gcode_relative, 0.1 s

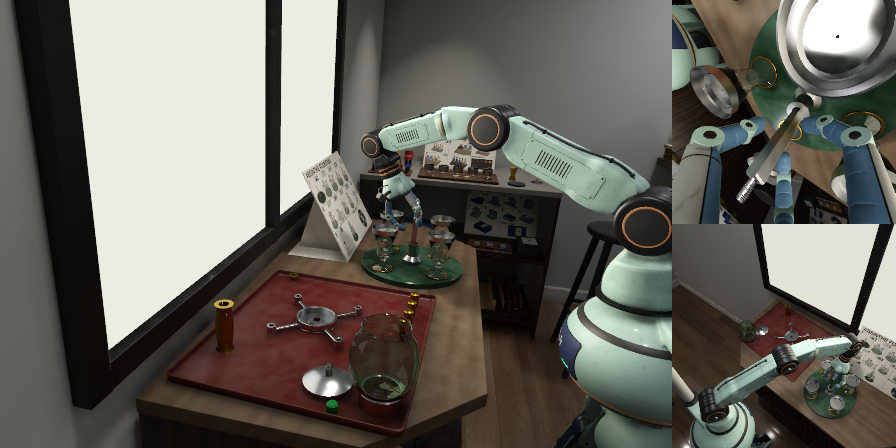R 487 -310 143, -47 -1 -88, 56 -78 -29, 47, tips 0 -32 147, 27 16 146, -28 16 146. Base. Camera 352 1048 562, 25 -92 -31, -96 -27 4

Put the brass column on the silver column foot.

G91 G1 X0.2 Y0.1 Z19.0 A0.0 B0.0 C0.0 S47.5
